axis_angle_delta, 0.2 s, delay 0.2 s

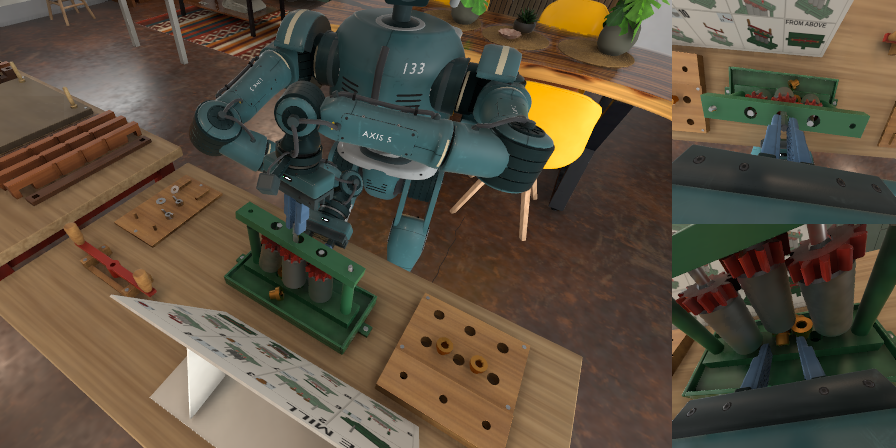R 422 -32 853, 90 -7 -44, -7 -100 0, 36. L 455 -33 1017, 10 -2 -99, -28 -96 -1, 10. Base. Camera 846 181 1475, -66 -24 -72, -38 92 5

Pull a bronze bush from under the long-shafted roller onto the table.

right position: 0.2 0.0 0.0
left position: 0.0 0.0 0.0; gripper: 0.0
base: 0.0 0.0 0.0
